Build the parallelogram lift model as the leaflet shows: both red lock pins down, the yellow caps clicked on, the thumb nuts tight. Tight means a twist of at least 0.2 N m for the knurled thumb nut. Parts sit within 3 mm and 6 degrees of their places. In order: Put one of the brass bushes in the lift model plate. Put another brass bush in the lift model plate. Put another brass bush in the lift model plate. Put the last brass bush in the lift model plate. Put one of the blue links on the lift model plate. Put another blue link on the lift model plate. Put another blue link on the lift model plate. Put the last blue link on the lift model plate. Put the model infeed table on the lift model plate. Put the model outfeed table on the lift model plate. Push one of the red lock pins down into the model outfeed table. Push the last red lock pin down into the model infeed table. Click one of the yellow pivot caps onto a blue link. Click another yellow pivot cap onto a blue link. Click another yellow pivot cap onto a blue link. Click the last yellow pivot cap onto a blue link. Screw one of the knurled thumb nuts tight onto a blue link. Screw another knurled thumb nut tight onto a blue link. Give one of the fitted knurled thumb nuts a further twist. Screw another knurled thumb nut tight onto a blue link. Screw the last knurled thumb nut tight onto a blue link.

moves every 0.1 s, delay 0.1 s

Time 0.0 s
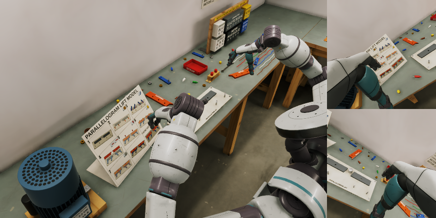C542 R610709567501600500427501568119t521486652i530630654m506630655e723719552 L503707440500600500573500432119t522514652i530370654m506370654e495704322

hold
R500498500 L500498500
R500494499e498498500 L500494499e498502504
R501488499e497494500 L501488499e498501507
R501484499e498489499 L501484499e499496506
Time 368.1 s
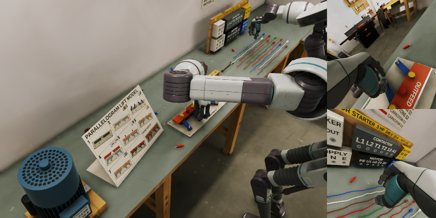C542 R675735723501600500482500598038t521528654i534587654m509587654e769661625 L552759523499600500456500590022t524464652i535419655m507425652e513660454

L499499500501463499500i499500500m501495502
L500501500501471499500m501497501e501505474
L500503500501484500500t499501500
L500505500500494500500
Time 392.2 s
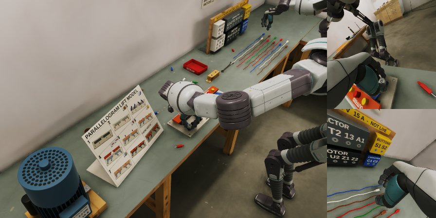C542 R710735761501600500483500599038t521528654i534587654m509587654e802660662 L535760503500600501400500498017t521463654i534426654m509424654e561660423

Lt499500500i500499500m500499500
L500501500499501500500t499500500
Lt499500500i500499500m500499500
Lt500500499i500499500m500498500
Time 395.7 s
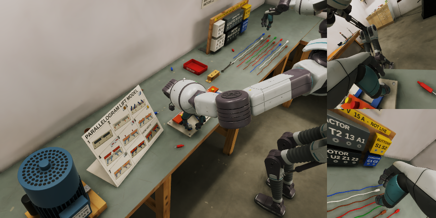C542 R710735761501600500483500599038t521528654i534587654m509587654e802661662 L539760503499600500400499508039t528476654i533417654m509416654e561659423

L512500508t493495499
L512500502t497494499
L511500497t504493500
L509500494t507494500
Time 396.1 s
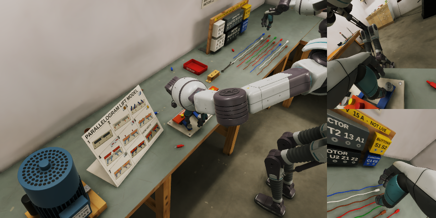C542 R710735761501600500483500599038t521528654i534587654m509587654e803661662 L543760507499600500400499509037t514474653i533417654m509416654e560659425

L506500490t508494500
L503501486t510494500
L499501484t511495500
L494501485t513499500
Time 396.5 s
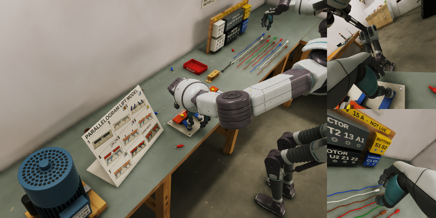C542 R710736761501600500483500599038t521528654i534587654m509587654e803661662 L546760504500600500400500510029t514466652i533417654m509416654e562659421

L489501488t512505501
L487501494t507507501
L487501501t503508502
L489500506t498506501
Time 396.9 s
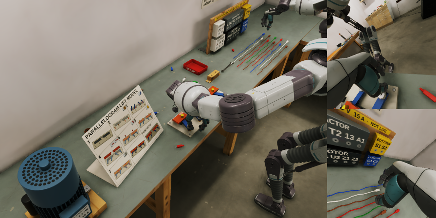C542 R710735761501600500483500599038t521528654i534587654m509587654e802661662 L543760499500600500400500509027t528463652i533417654m509416654e564660419

L492500509t495506501
L494500511t493506501e492496513
L498500514t490505501
L502500516t489503501
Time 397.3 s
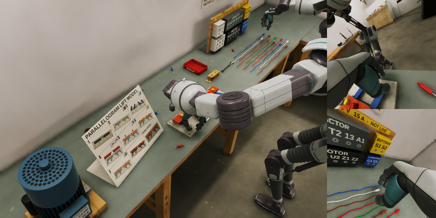C542 R710735761501600500483500599038t521528654i534587654m509587654e802661662 L539760501500600500400500508032t532469653i533417654m509416654e561659422

L508501513t487497500
L512500509t489492499
L514500503t492490498
L513500498t497490498
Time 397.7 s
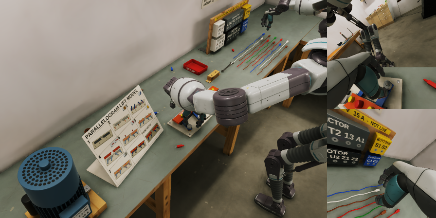C542 R710736761502600500483500599038t521528654i534587654m509587654e803660662 L541761507499600500400500509039t518476654i533417654m509416654e560659425

L510500493t501492499
L507500490t504494499
L503500488t505496500
L499501487t507499500
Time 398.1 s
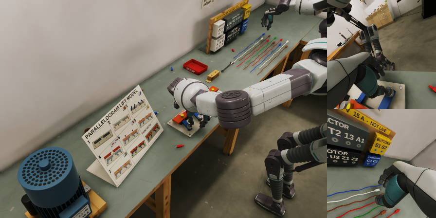C542 R710735761501600500483500599038t521528654i534587654m509587654e803660662 L546760505499600500400499509028t514465652i533417654m509416654e562659422

L494501487t508502501
L491501489t508506502
L493501493t507509502
L496501498t505511502
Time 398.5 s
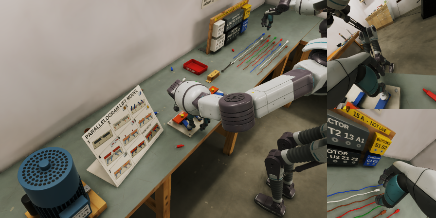C542 R710735761501600500483500599038t521528654i534587654m509587654e803660662 L545760500500600500400500509021t520458651i533417654m509416654e564660419

Lt503513502
Lt500513502
Lt497512502
Lt495510502
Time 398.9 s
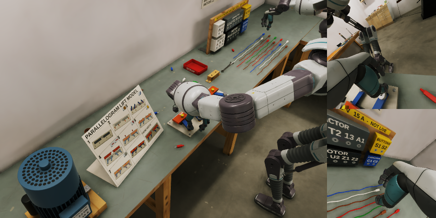C542 R710735761501600500483500599038t521528654i534587654m509587654e802660662 L544760499500600500400500509028t528465652i533417654m509416654e564660418

L495501501t493509502
L490501502t492508501
L488501506t491507501
L489501510t491505500
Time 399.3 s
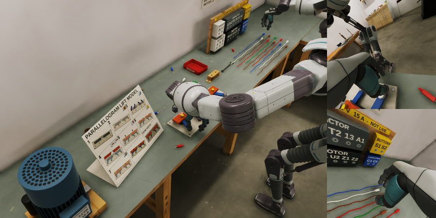C542 R710735761501600500483500599038t521528654i534587654m509587654e802660662 L542760499500600500400500509033t527470654i533417654m509416654e564660419

L493500513t490504500e491495514
L497500515t489499499e491497515
L502499515t491495499e493499512
L506499513t494492498
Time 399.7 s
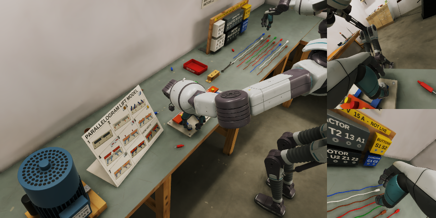C542 R710735761502600500483500599038t521528654i534587654m509587654e803661662 L539761503500600500400500509041t520478655i533417654m509416654e561659423

L509500508t499492498
L511500504t502492499
L511500499t504494499
L510500496t505495500
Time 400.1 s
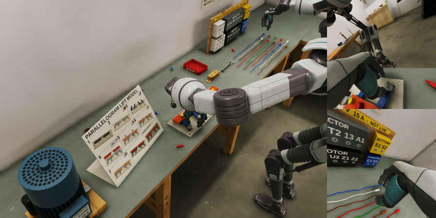C542 R710735761501600500483500599038t521528654i534587654m509587654e803660662 L542761507500600500400500509033t514470653i533417654m509416654e560659425

L508500492t506496500
L505500488t507498500
L503498487t507499501
L502495488t509501501
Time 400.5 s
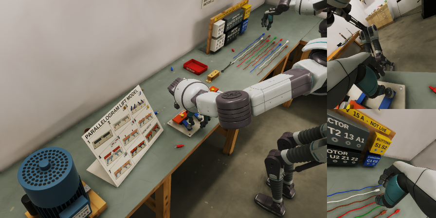C542 R710735761501600500483500599038t521528654i534587654m509587654e803660662 L546760504500600500400500510027t516464652i533417654m509416654e562659421

L500491492t508504502
L498490497t502504501
L482493504500493500500t498503500
L463498509499483499500e492496512
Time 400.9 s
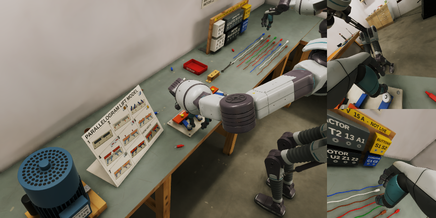C542 R710735761501600500483500599038t521528654i534587654m509587654e802660662 L546757501500600500400500509029t524466653i533417654m509416654e564659418

L466501509500472499500e498497503
L483501504500464500500t499500500
L497500499500460501500t499500500
L502499498501459501500
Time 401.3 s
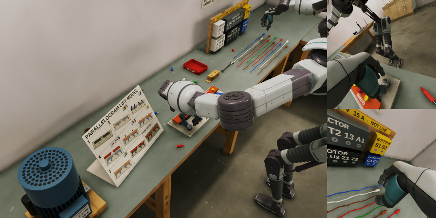C542 R710736761501600500483500599038t521528654i534587654m509587654e803660662 L535757504501600499404500474031t522468653i533417654m509416654e564659418

L502499499501465501500
L501500499501472500500
L500503500501483500500
L501506500
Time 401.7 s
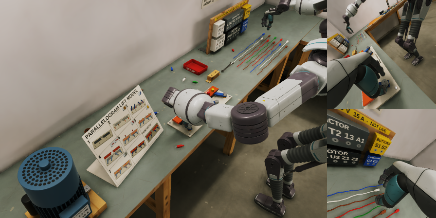C542 R710735761501600500483500599038t521528654i534587654m509587654e803660662 L535757503500600499428499430031t521468653i533417654m509416654e573661406

L501508500
L501508500
L500507500
L500505500t500499500
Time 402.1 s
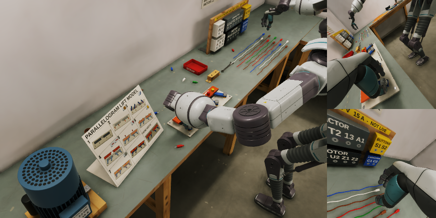C542 R710735761501600500483500599038t521528654i534587654m509587654e803661662 L535760504500600500432500426031t521468653i533417654m509416654e574661405

L500503500t500496500i500503500m500504500
Lt500495500i500504500
Lm500504500
Lt500501500i500504500m500505500
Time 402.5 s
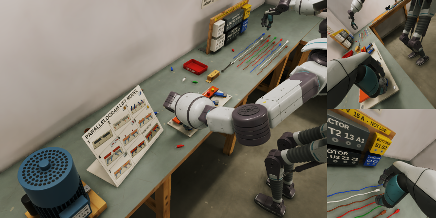C542 R710735761501600500483500599038t521528654i534587654m509587654e803660662 L535761504500600500432500426026t522465653i533419654m509419654e573661406

Li500504500
Li500504500m500504500
Lt501491498i500502499m500502499
Lt502477494i499508497m500508496
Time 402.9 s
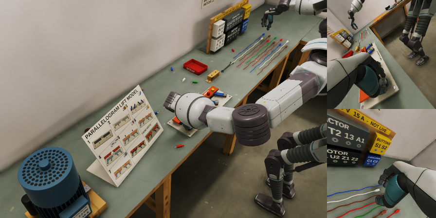C542 R710735761501600500483500599038t521528654i534587654m509587654e803661662 L535761504500600500432500426021t521466653i533423655m509424654e573661406

Lt502477493i499509497
Lm499508497
Lt502476492i498511496m499509496
Lt502474490i498513495m499511495
Lt503471489i498514495m500512495
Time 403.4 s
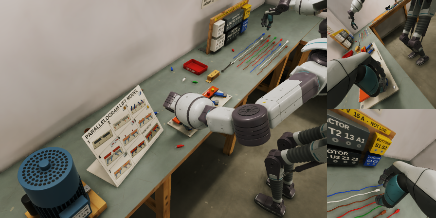C542 R710735761501600500483500599038t521528654i534587654m509587654e802661662 L535761503500600500432500426016t522461653i534424654m508426653e573661405

Lt503468488i498515495m500513494
L501499500500501500500
L501500500500508500500t503469488m499512494
L501500500500518500500t504471489i497513495
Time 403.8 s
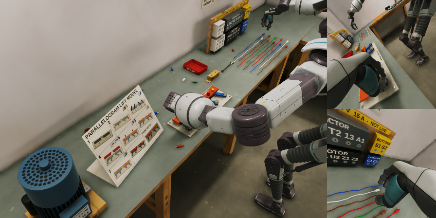C542 R710735761501600500483500599038t521528654i534587654m509587654e803661662 L535761503500600500431500427016t521461653i534424654m509425653e573661406

L501500500500530500500t504474491i497512496m499511495e480494524
L501500500500539500500t504475491i497511496m499510495
L501500501499544500500t504476492m499509496
L501500500499545500500
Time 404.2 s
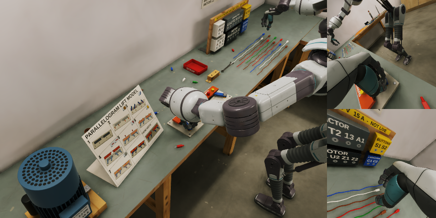C542 R710735761501600500483500599038t521528654i534587654m509587654e803661662 L535761503500600501407500464016t522461653i533424654m509426653e567660414

L501500500499545500500t503476492e478495536
L501500500499545500500
L501500500498546501500
L501500500499546501500t502475491i498513496m500510496e487496526
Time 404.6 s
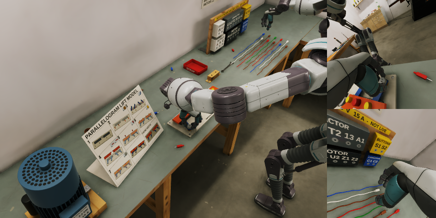C542 R710735761501600500483500599038t521528654i534587654m509587654e803660662 L535761504500600501404500527016t522461653i533423654m508426653e558658427

L501500500499546500500
L500500499499545500500t502474491
L500500499499538501500t501477492i499512496m500508496e495495511
L500500499499530501500t501474491i499513496m500509496
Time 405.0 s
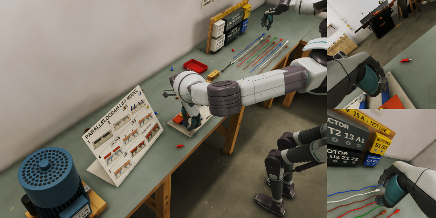C542 R710735761501600500483500599038t521528654i534587654m509587654e803660662 L535761504500600501439500579016t523461653i533423654m508426653e555657435

L500500499499518500500t501476492
Lt500482494i498509497m500506497
Lt500479493i498511496m500507497
Lt500477492i498512496m500508496
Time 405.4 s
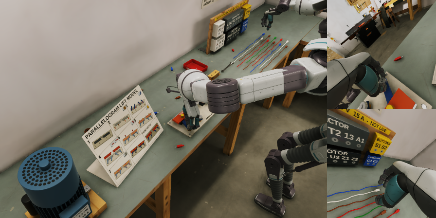C542 R710735761501600500483500599038t521528654i534587654m509587654e803661662 L536761504500600500458500591016t523461653i533423654m508426653e554656437

Lt500479493i499511496m500507497
L499499499t500491498i499504499m500503499
L499498499500501500500t500501500i500499500m499500500
L499496499m500499500
L499494500500499500500i500499500
L500493500500490500500t500500499i500499500m500499500
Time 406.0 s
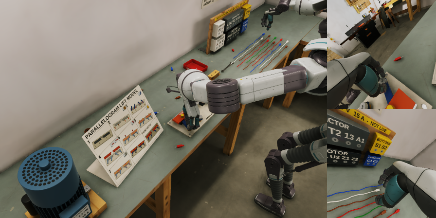C542 R710735761501600500483500599038t521528654i534587654m509587654e803661662 L536761503500600500458500591020t523464653i533422654m508425654e554656437

L501495500500478500500t500502500i500497500m500498500
L501498500500465500500t500504500i500495500m500493500e503503493
L499500501500454500500t499504500
L499501500500448499500t499503501m501495501e508505483
